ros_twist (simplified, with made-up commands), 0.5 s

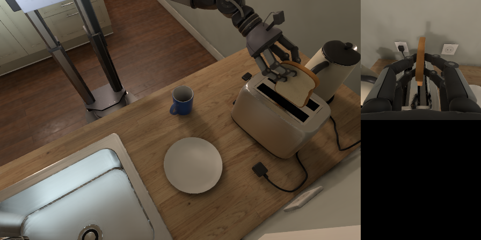R 1036 441 294, 92 15 -36, 15 -99 -2, 5, tips 18 -10 146, 18 11 146, -18 9 146, -18 -11 146. Camera 1214 -4 711, -43 26 -86, 53 85 -1

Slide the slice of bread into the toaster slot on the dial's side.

twist: {linear: {x: 0.003, y: -0.001, z: -0.018}, angular: {x: -0.02, y: 0.08, z: 0.09}}
gripper: {position: 0.003}
thumb: {thumb_x: 0.000, thumb_y: 0.000, thumb_z: 0.000}
index: {index_x: 0.000, index_y: 0.000, index_z: 0.000}
middle: {middle_x: 0.000, middle_y: 0.000, middle_z: 0.000}
ring: {ring_x: 0.000, ring_y: 0.000, ring_z: 0.000}
